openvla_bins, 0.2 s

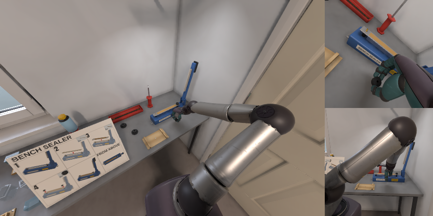R 110 88 854, 0 74 67, -56 -56 62, 19, tips 15 28 124, 24 62 125, 6 62 125, -10 40 60, -21 39 54. Base. Camera 1461, 0 -74 -67

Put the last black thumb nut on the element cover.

96 113 130 128 128 128 10 128 128 128 128 128 128 128 128 128 128 128 128 128 129 127 128 128 128
